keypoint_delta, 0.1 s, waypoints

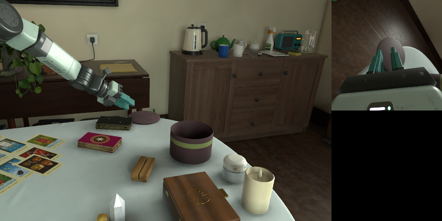R -138 393 1032, 70 59 41, 71 -64 -29, 24. Camera 446, 1 37 93, 100 -3 0

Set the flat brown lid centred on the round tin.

R486527506511490500505482508
